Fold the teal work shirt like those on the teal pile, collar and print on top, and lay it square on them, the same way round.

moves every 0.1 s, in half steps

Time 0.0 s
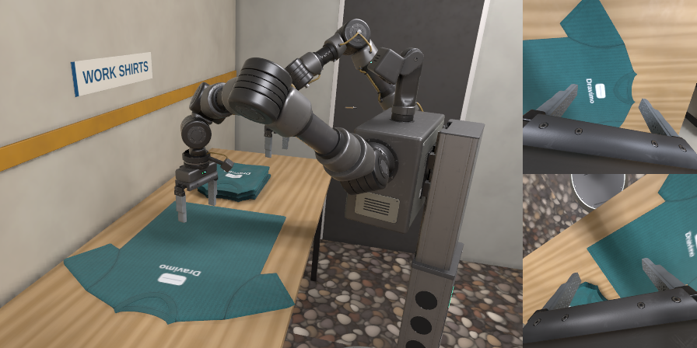C520 R519603594500600500449500414110e579505614 L465613492500600500449500414110e504525446

hold
R501500502500502500500 L500500500500502500500
R500502503500504500497 L502500499500504500497
R498502507500508500500 L502502496500508500500
R495504512500512500496 L500502494500512500496
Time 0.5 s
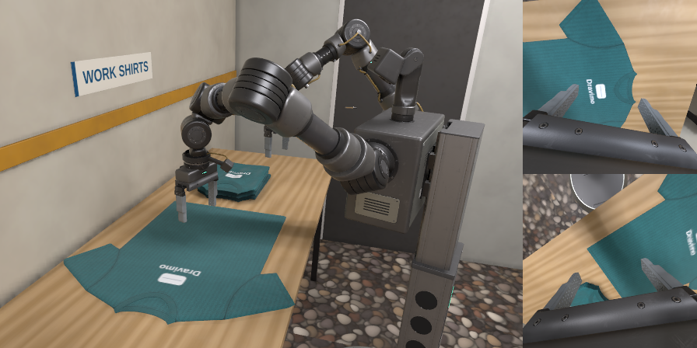C520 R519603595500600500446500416107e578505615 L465613491500600500446500416107e504525445

R493506516500518500500 L499504490500518500500
R491510521500524500495 L501504489500524500495
R489510528500530500500 L501506486500530500500
R488512532500534500495 L503506485500534500495
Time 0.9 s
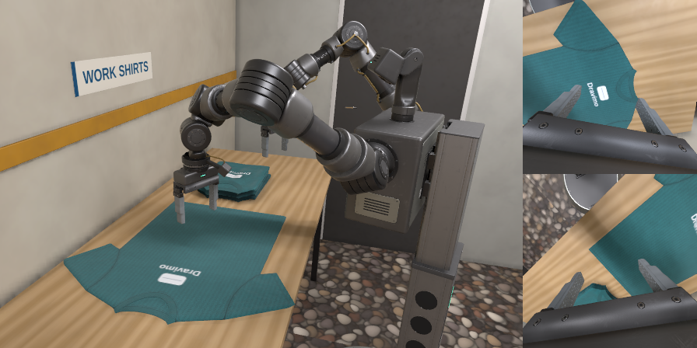C520 R517605599500600500434500425098e577507617 L465614489500600500433500425098e504526444

R486512533500536500500 L503508482500536500500
R488512532500536500495 L501508483500536500495
R488512532500538500500e486522533 L501508483500538500500
R488514532501538502494e484528540 L501508483500538500494
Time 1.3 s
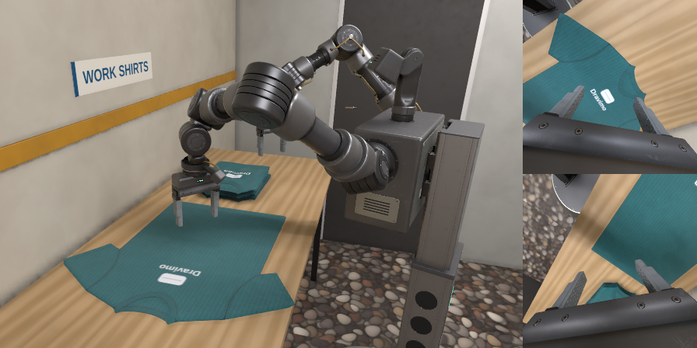C520 R514607605500600500416500445088e574510623 L465616485500600500416500445088e505527441

R486514533500538500500e484528537 L501506483498538501500
R486512533500536500495e486526530 L501506483498536501495
R488512532500536500500e488524529 L503508482500536500500
R489514530501536502495 L503508482500536500495
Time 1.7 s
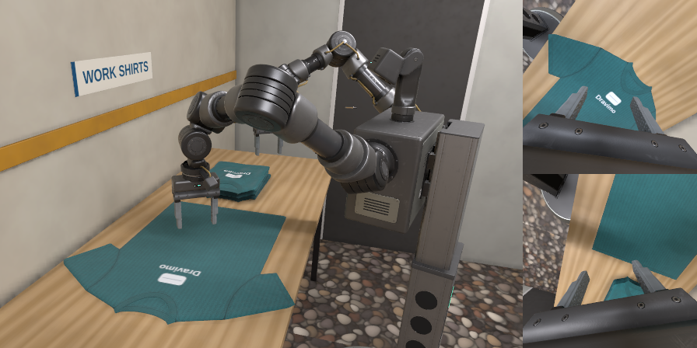C520 R512610612500600500405500469077e571516630 L466617482500600500405500469077e507528439

R488512532500536500500 L503508482500536500500
R486512533500536500495e488528526 L501506483500536500495
R486514533500538500500e487530527 L501508483500536500500
R488514532500536500496e488526523 L501508483500536500496
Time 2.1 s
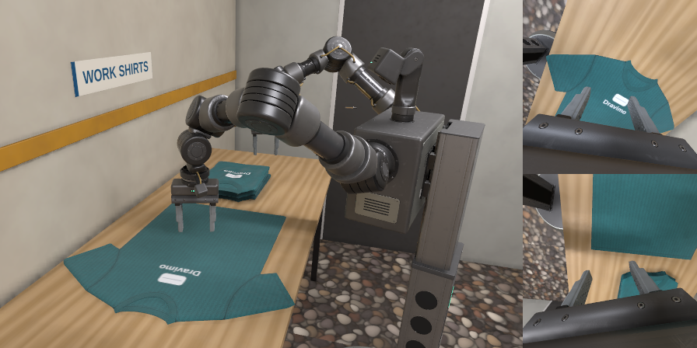C520 R509613619500600500400500495067e569521635 L466619478500600500400500494067e508529436

R489512530500534500500 L501508483500536500500
R489510528501532502500 L501506483498532501500
R490508522501526502500 L501504486498526501500
R493506519500520500497 L502504490500520500497
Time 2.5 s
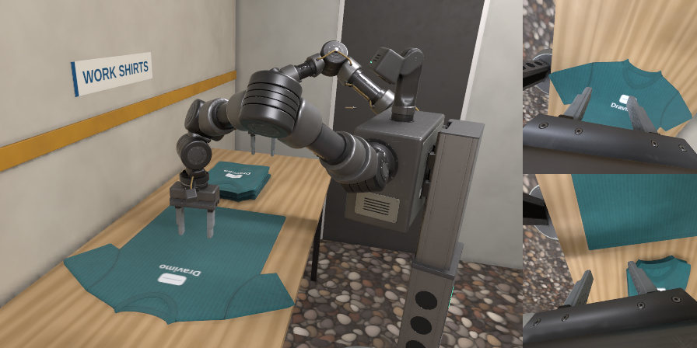C520 R507615624500600500401500517063e568525638 L466620475500600500402500517063e509529434

R496506514500514500500 L502502493500514500500
R497504508500510500500 L502502496500510500500
hold
hold
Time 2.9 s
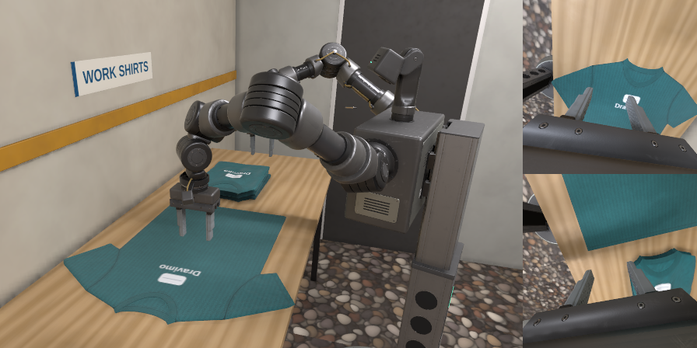C520 R506616626500600500403500525060e567526639 L466621474500600500403500525060e509530434

hold
hold
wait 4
R500508500 L500506500
R500518500 L500516500
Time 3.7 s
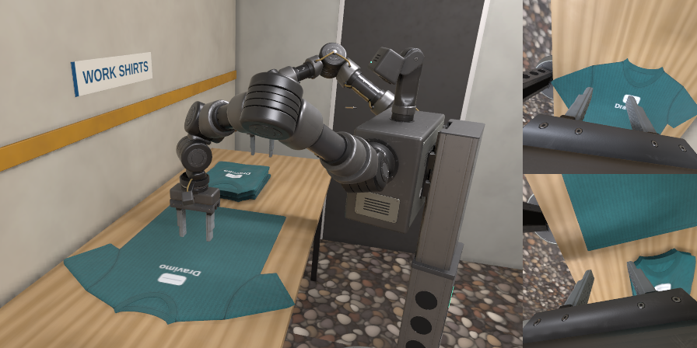C520 R506617626500600500403500525060e567526639 L466621474500600500403500525060e509530434

R500536500 L500532500
R500552500 L501548502
R500570500 L501564502
R500582500500502500500e477554520 L501576502
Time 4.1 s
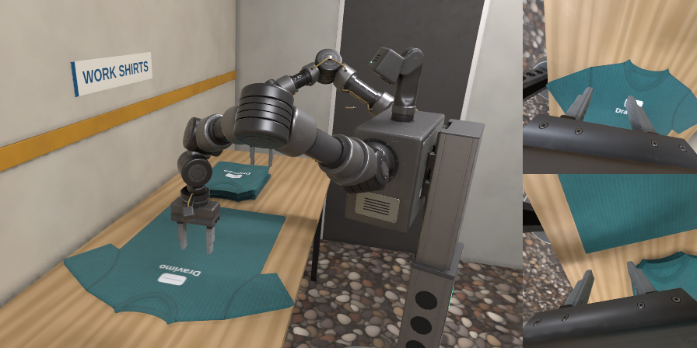C520 R506628626500600500403500525060e564532641 L466632474500600500403500525060e506534433

R502590499e474568525 L504582502
R502590499e476568521 L504582502
R503590500 L504582502
R502588499 L501580502
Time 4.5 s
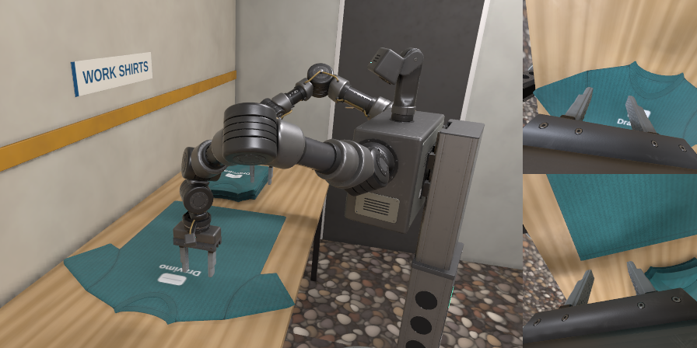C520 R506647626500600500403500525060e559545645 L467649474500600500403500525060e500543434

R500588497e478574511 L503580503500500500500
R500588497e481578511 L503580503
R500590500 L503580503
R500586500501500502500 L501578502
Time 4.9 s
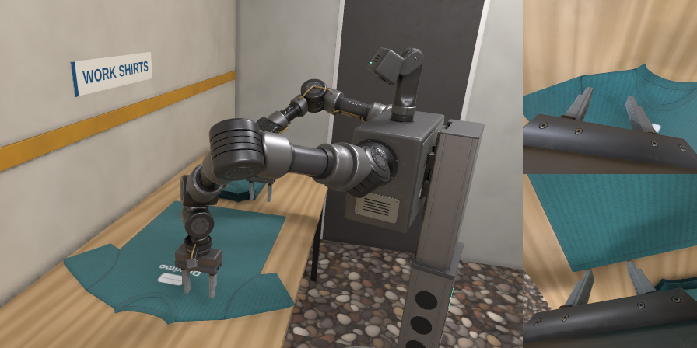C520 R506665625500600500403500525060e555560647 L467666475500600500403501525060e493552438

R502574499e489566502 L503568500
R502562499e493562504 L503558500
R503544500e496544501 L501540502
R501528502e498524501 L501524502
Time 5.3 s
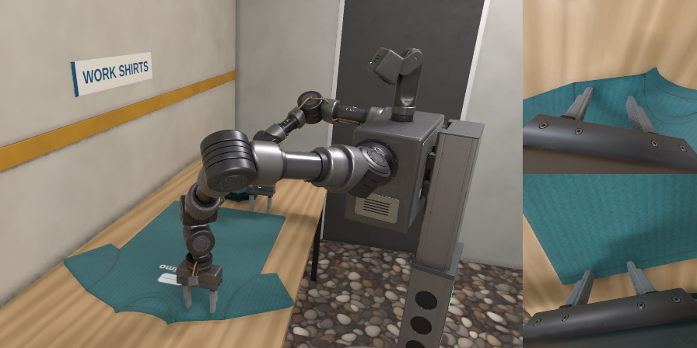C520 R506677625500600500403500525060e553572647 L468677475500600500403500525060e489559441

hold
L502502499
R500498500
R500500500
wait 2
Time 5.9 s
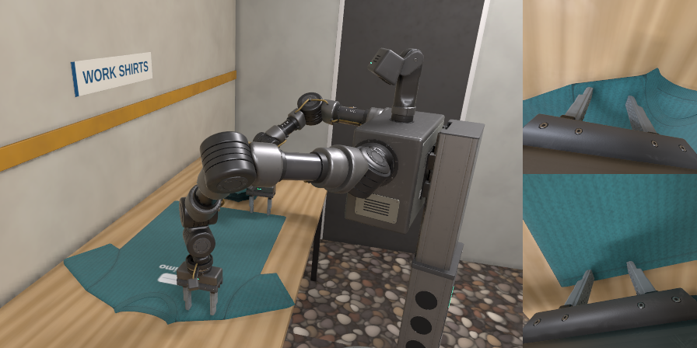C520 R506678625500600500403500525060e553573647 L468678475500600500403500525060e489560441

R500502500 L500502500
R500504500 L500504500
R500506500 L500506500
R500506500 L501506502
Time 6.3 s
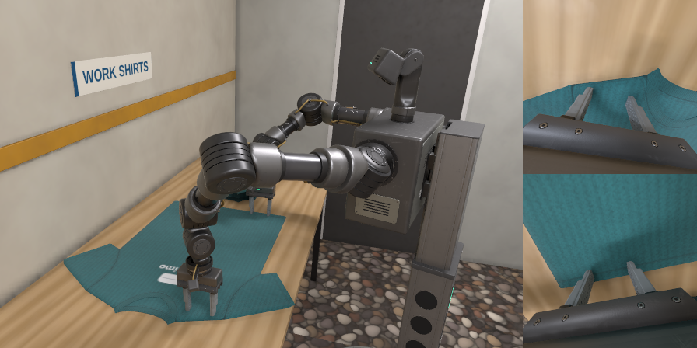C520 R506679625500600500403500525060e553574647 L468679475500600500403500525060e488560442

R500506500 L501504502
R500506500 L500504500
R502506499 L500504500
R502506499 L500504500
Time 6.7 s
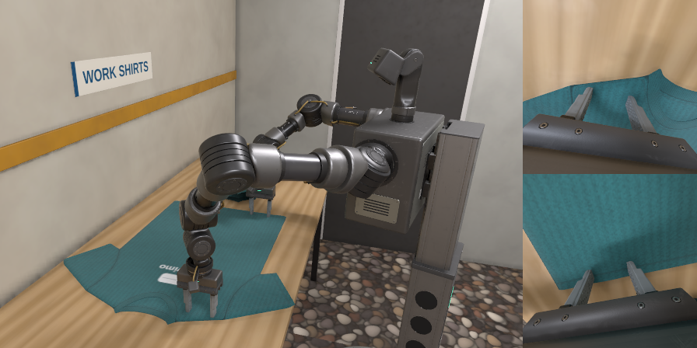C520 R506680625500600500403500525060e553575646 L468680475500600500403500525060e488561442

L500504500
R501506502 L500506500
L500506500
hold
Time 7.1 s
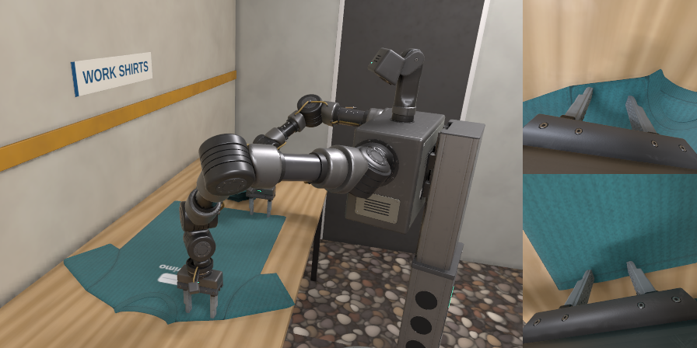C520 R506680625500600500403500525060e553575646 L468680475500600500403500525060e488562442

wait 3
R500506500500500500494 L500506500499500498494
hold
L500504500
hold
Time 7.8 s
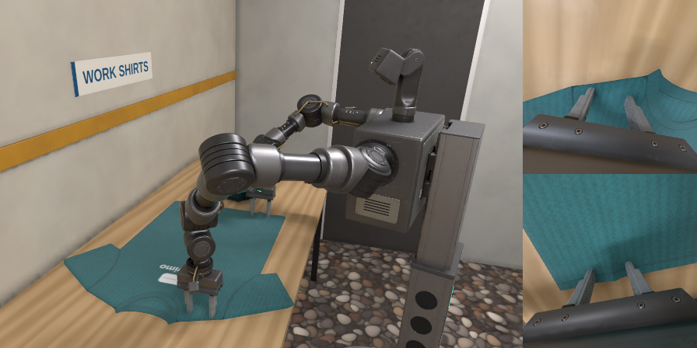C520 R506680625500600500403500526054e553575646 L468680475500600500403500525054e488561443

hold
hold
R500506500500500500495 L500506500500500500495
hold
L502504499
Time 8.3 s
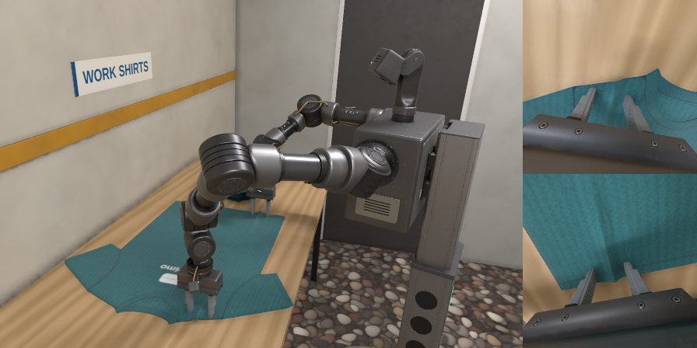C520 R506680625500600500403500526050e553575646 L468680475500600500403500525050e488562443

hold
R500506500500500500494 L500504500499500498495
hold
L500506500
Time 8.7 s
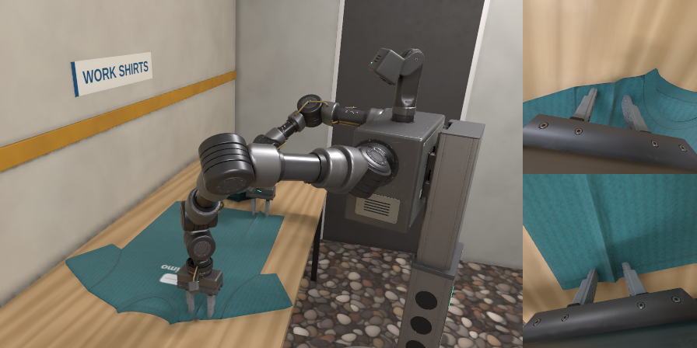C520 R506680625500600500403499526044e553575646 L468680475500600499403500525045e487561443

hold
R500506500500500500495 L502504499502500499494
hold
hold
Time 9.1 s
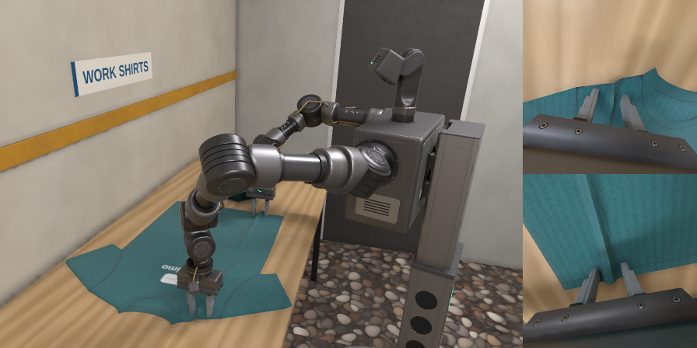C520 R506680625500600500403499526040e553575646 L468680475500600500403500525039e488562442

L502506499
R500506500500500500495 L500506500499500498495
hold
hold
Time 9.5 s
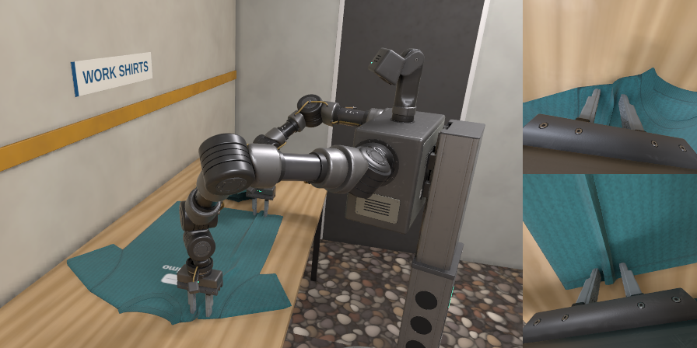C520 R506680625499600500403499526035e553575646 L468680475500600500403500525035e488562443

hold
R500506500500500500494 L500504497500500500495
hold
L502506499
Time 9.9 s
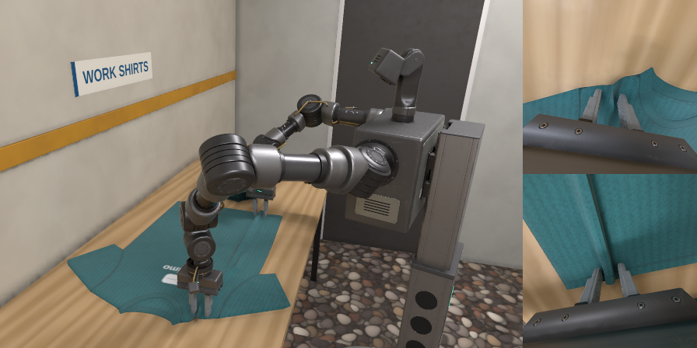C520 R506680625499600501403499526029e553575646 L468680475500600500403500525030e488562442

hold
R500506500499500498495 L500506497499500498494
hold
hold
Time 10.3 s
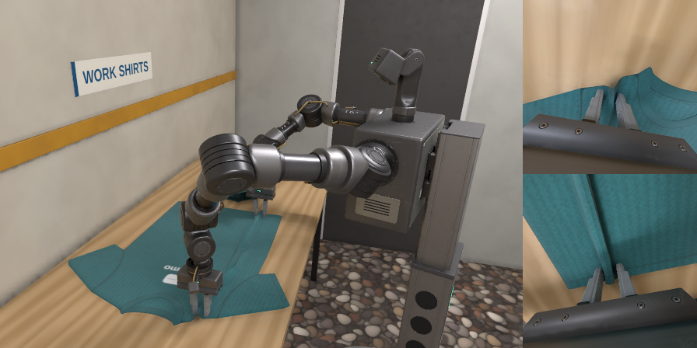C520 R506680625500600500403500526025e553575646 L468680475500600500403500525024e488562442

hold
R500508500500500500494 L500506497499500498495
R500506500
hold
hold
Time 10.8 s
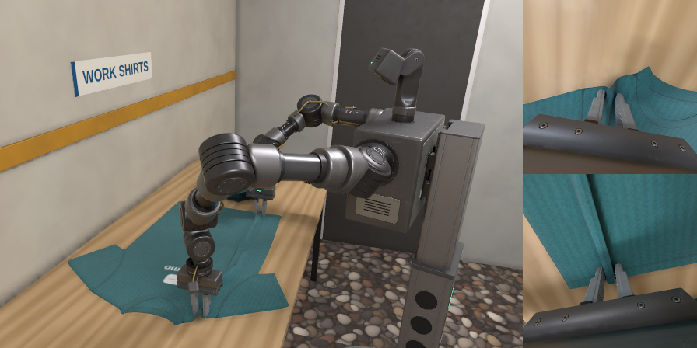C520 R506680625500600500403500526020e553575646 L468680475500600500403500525020e488562443

R500506500500500500494 L502506499500500500494
hold
hold
hold
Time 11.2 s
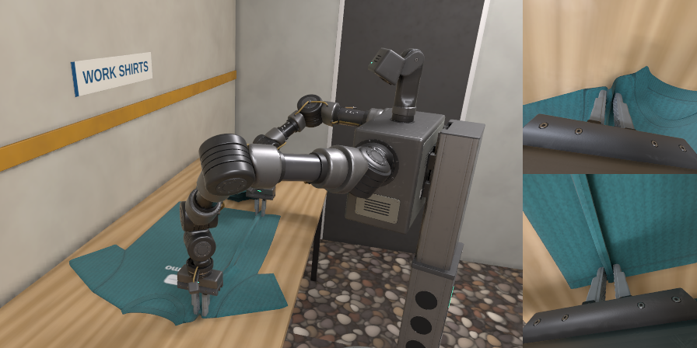C520 R506680625499600500403499526015e553575646 L468680475500600500403500525014e488562442

R501506502502500499495 L502504499499500498495
hold
L499506498
hold
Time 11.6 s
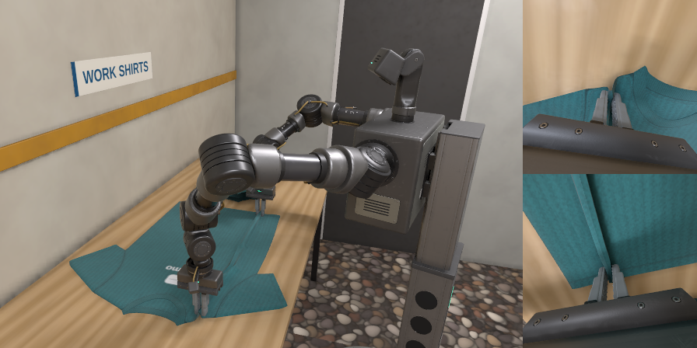C520 R506680625500600501403500526011e552575646 L468680475500600500403500526010e488561443

R500508500500500500497 L500506497500500500497
R500506500500500500497
hold
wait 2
R500508500
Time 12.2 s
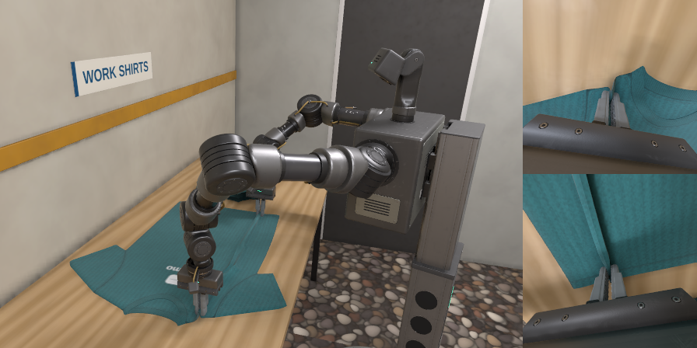C520 R506680625499600501403499526007e553575646 L468680475500600500403500526006e488562442

hold
R500506500
hold
hold
hold
hold
hold
hold
hold
hold
hold
hold
hold
R500508500
hold
R500506500
hold
hold
hold
hold
hold
hold
hold
hold
hold
hold
R500508500
hold
R500506500
hold
hold
hold
hold
hold
hold
hold
hold
hold
R500508500
hold
R500506500
hold
hold
hold
hold
hold
hold
hold
hold
hold
R500508500
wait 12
R500504500499498498500 L499502498499498498500
R500500500 L499498498497498497500
R500492500 L499490498
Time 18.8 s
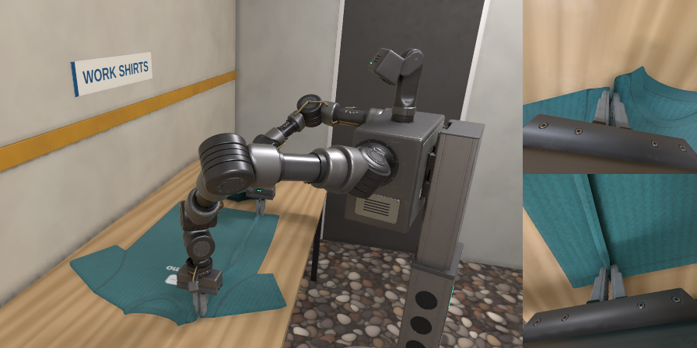C520 R506680625500600500403500525006e553575646 L468680475501600500403501525006e488561443

R498480501 L497480500
R497468503500500500495 L497468500
R494460502 L494460500
R490452503 L490452501
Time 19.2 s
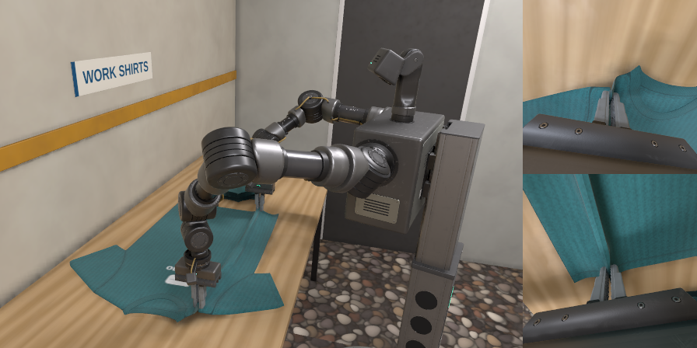C520 R505673625500600500403500525004e553571646 L467673475501600499403501525005e489558441

R485448505 L484448503
R482444507 L481444506
R480442507 L480442504
R478440508 L477440507
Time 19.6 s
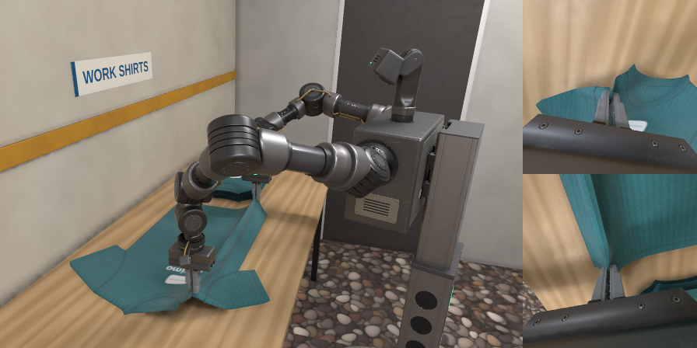C520 R501661627500600500403500525004e553564645 L463661476501600499403501525005e492551441

R477442507 L475442505
R475444508 L473442505
R471442509 L470442508
R469442510 L470442508
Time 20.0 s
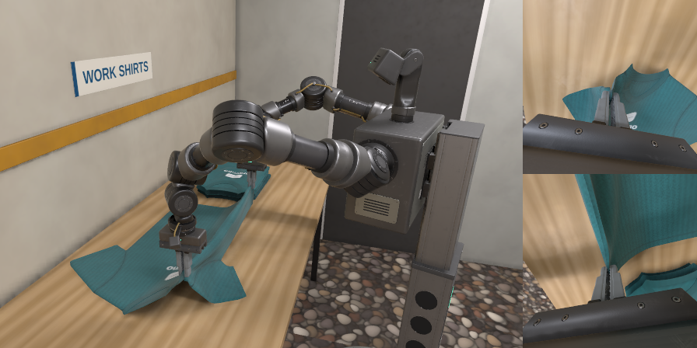C520 R496650628500600500403500525004e553557642 L457650477501600499403501525005e493544443

R468442509 L465442509
R467442510 L465442509
R465442509 L464442510
R464442510 L462442511
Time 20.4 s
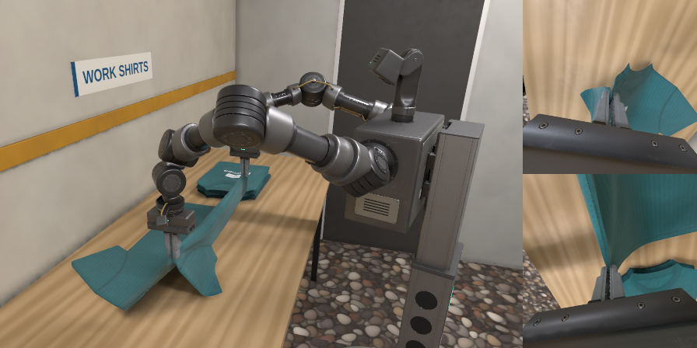C520 R489638630500600500403500525004e551552634 L449638479501600499403501525005e494538447

R462444511 L461442510
R461444513 L459442511
R461446510500500500500 L461446510
R470458505 L462452508
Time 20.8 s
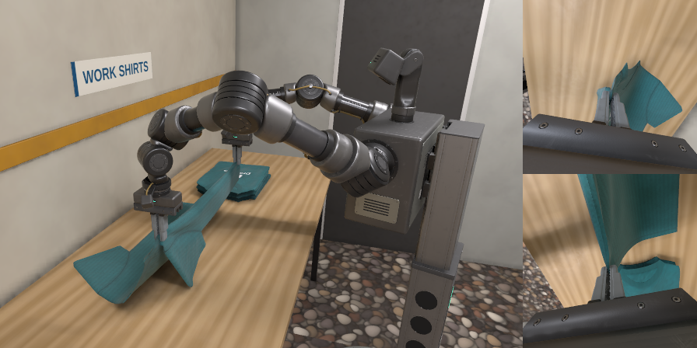C520 R481626632500600500403501525004e547553621 L441626481501600499403501525005e494533454

R484476503 L468458509
L481474506
R501500502
L500498500
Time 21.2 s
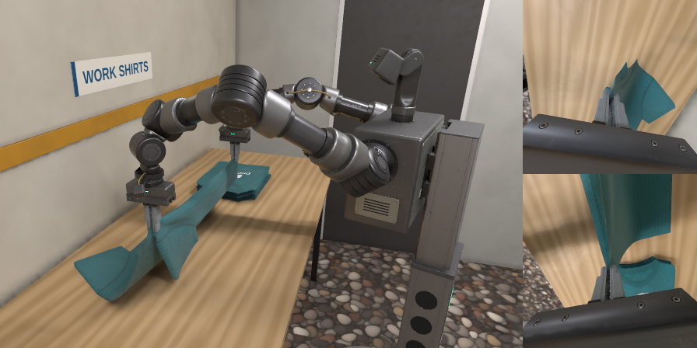C520 R480625633500600500403500525004e546554617 L438622482501600499403501525005e493530459

hold
hold
hold
hold
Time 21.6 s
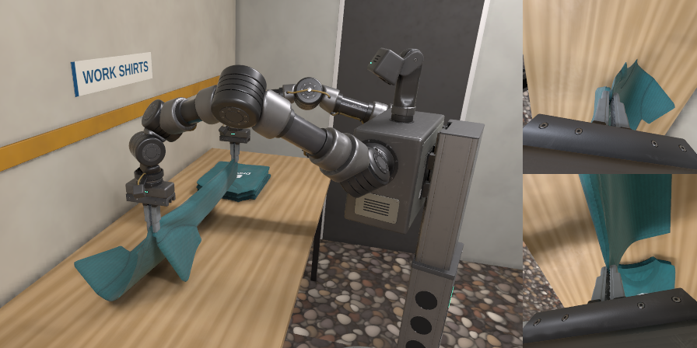C520 R480625632500600500403500525004e546554617 L438622482501600499403501525005e493530459

R503500503
hold
hold
hold
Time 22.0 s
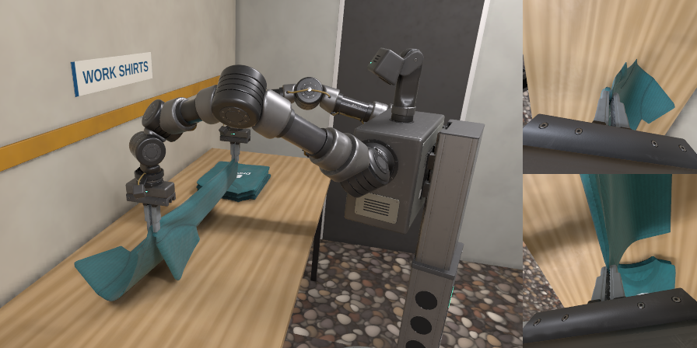C520 R480625633500600500403500525004e546554618 L438622482501600499403501525005e493530459

hold
hold
hold
hold
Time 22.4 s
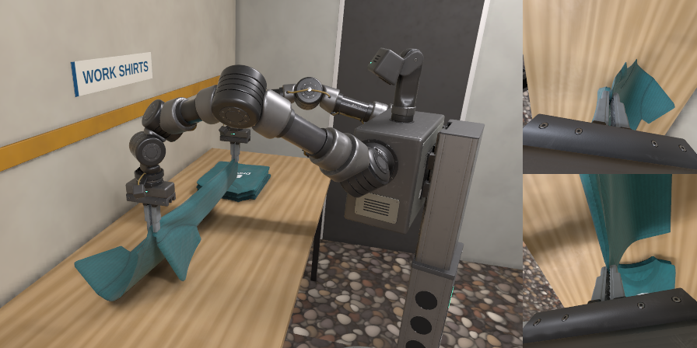C520 R480625633500600500403500525004e546554618 L438622482501600499403501525005e493530459

hold
hold
hold
hold
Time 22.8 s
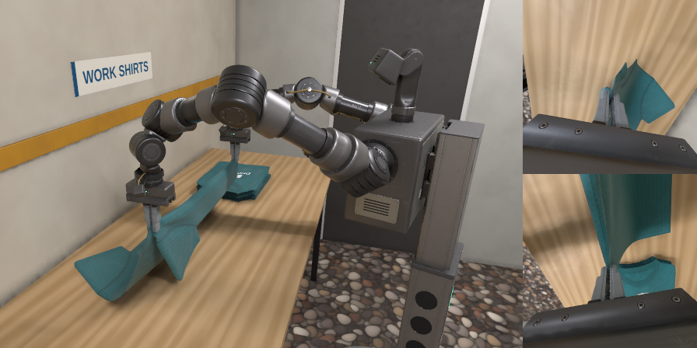C520 R480625633500600500403500525004e546554618 L438622482501600499403501525005e493530459

hold
hold
hold
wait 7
R501496502500500503500 L502496499501502504500
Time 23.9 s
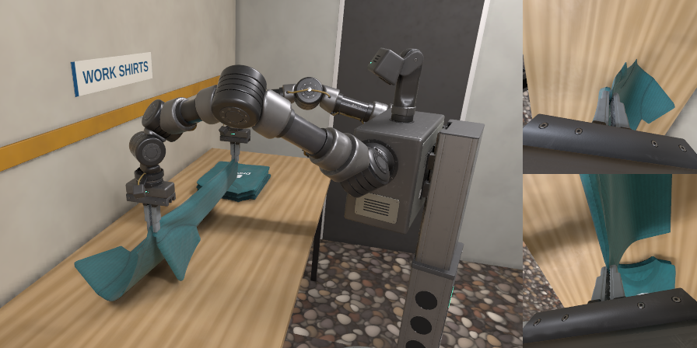C520 R480625633500600500403500525004e546554618 L438622482501600499403501525005e493530459

R501492502501500507500 L502492499501502507500
R500486503503500510500 L504484499503500510500
R500480503503500513500 L507478499503500513500
R503476503504500517500 L510478497503500516500
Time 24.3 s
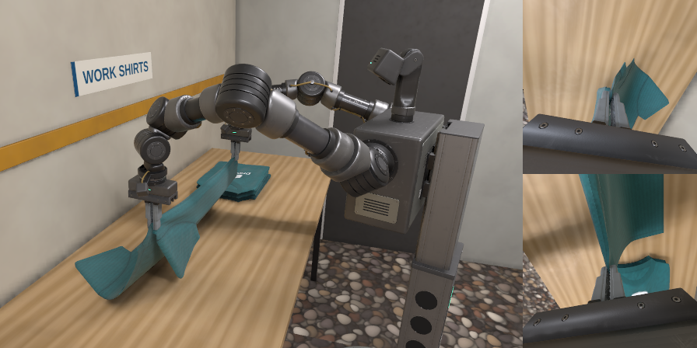C520 R479623633494600501403494525004e549549623 L438619482494600501403494525005e496529454

R504474502505500522500 L513484494504500517500
R511490498506500519500 L522500495505500515500
R520508496503500513500 L529516494503500513500
R528524492501500510500 L532530491502500509500
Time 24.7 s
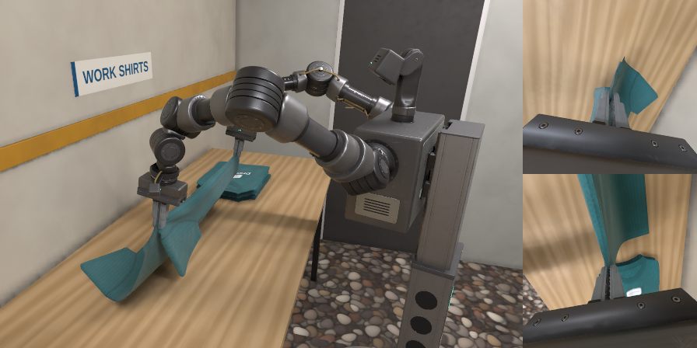C520 R482621633482598505405481524004e556543637 L442619481483599504405483525005e502530444

R530530492502500509500 L531534490502500509500
R533532493502500509500 L532534491502500509500
R535532491501500507500e519514547 L535534491502500509500
R535532491501500507500 L535534491501500507500
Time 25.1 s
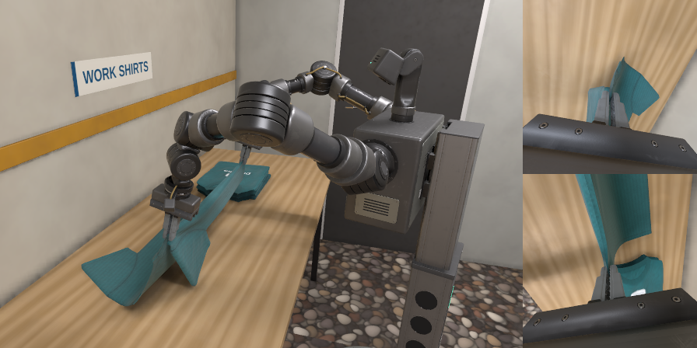C520 R488627631476597506406475524004e561544647 L449626479477597506406477525005e505535434

R533532493501500507500 L533534493501500507500
R533534493501500507500 L532534491502500509500
R533534493502500506500 L533534490502500509500
R533532490504500507500 L535534489502500509500
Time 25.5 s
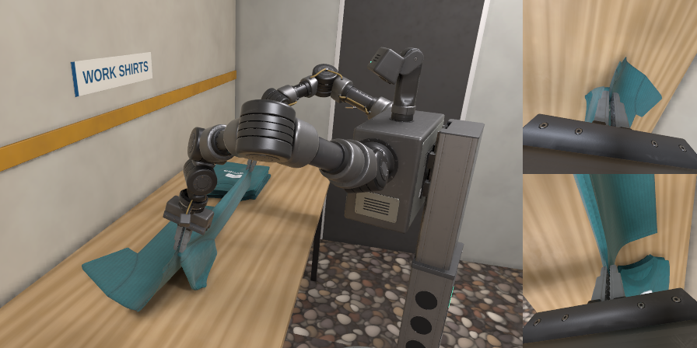C520 R495634629471595507408470524004e564547654 L455633477472596507407471524005e507541427

R535532491502500509500 L535534491502500506500
R533532493501500507500 L533534493502500506500e513546466
R532532494501500507500 L532534491502500509500
R533534493502500506500 L533534490502500509500
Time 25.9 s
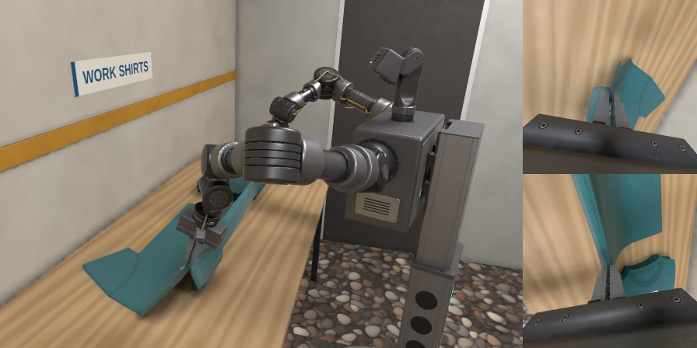C520 R501641628466594508409465524004e567550659 L462640476467594509409466524005e510551419

R533532490502500506500 L533534490502500509500
R532530491501500507500 L532532491501500507500
R529528494502500509500 L529530494501500507500
R526526496 L525526495501500507500
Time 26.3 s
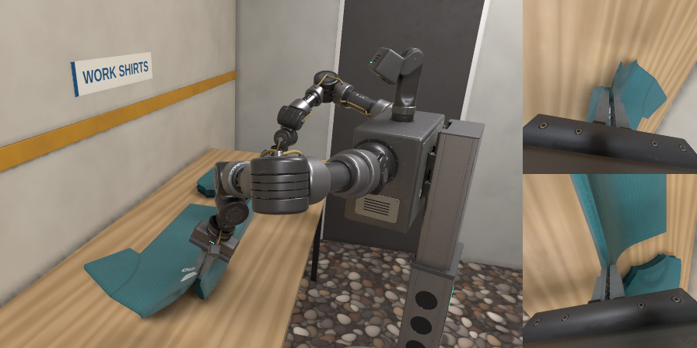C520 R508647626461592510411460523004e568554661 L468647474462592510411460524005e514560414

R520520496501500504500 L520520496
R513512497 L515514495500500503500
R509508498501500502500 L509508495
hold
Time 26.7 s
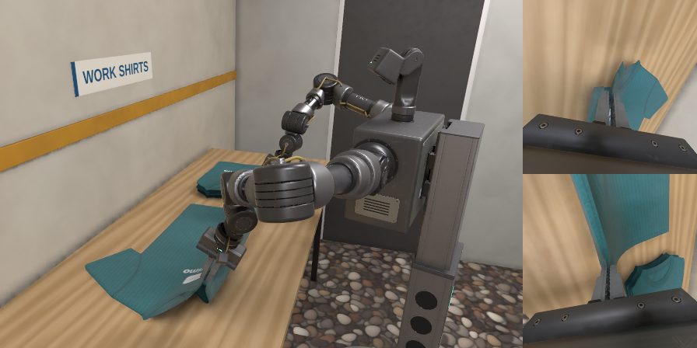C520 R511650625459591510412458523004e568556662 L472651473459591510412458524005e515562412

L502500499
hold
hold
hold
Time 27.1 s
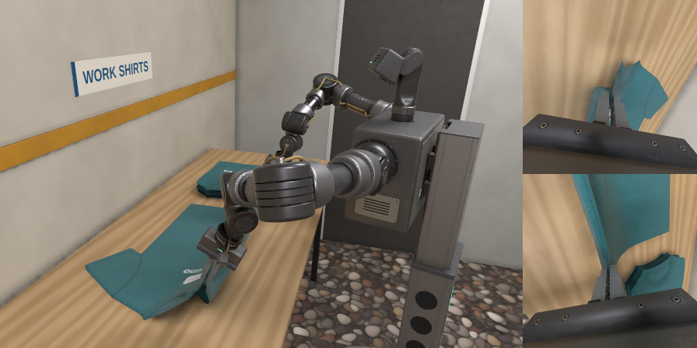C520 R511651625459591510412458523004e567556662 L472651473459591510412458524005e515562412

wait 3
L500498500501498502500
hold
hold
Le502514496
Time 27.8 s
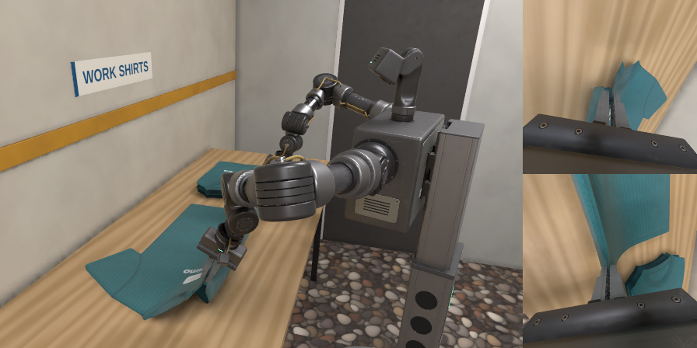C520 R511650625459591510412458523004e567556662 L472651473459591511412457523005e516561412

Le503530492
Le507544486
Le503538492
Le502536493
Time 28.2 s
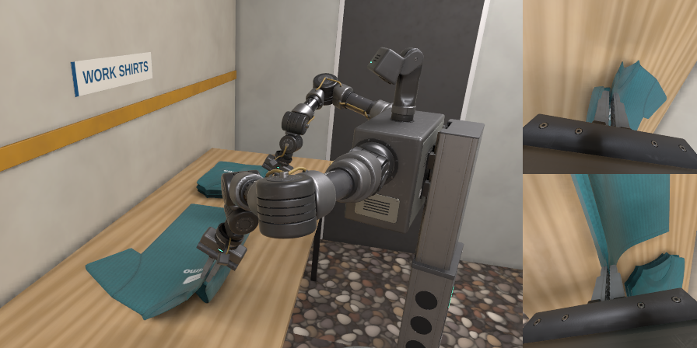C520 R511650625459591510412458523004e567556662 L472650473459590511412457523005e517568410

R501500502
Le500524497
L502502499
Le500520497
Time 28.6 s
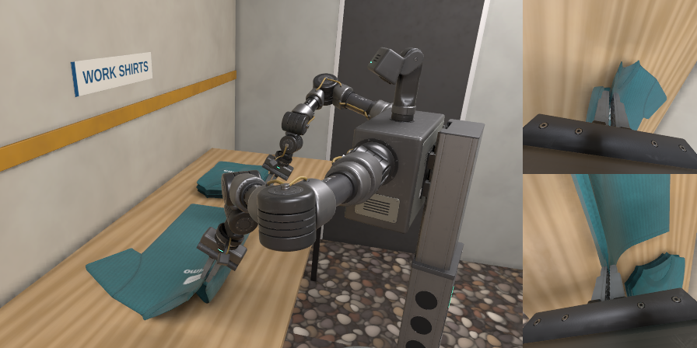C520 R511651625459591510412458523004e567556662 L472651473459590511412457523005e517573409

hold
Le499514498
L502500499
R503502500501500502500 L504502499
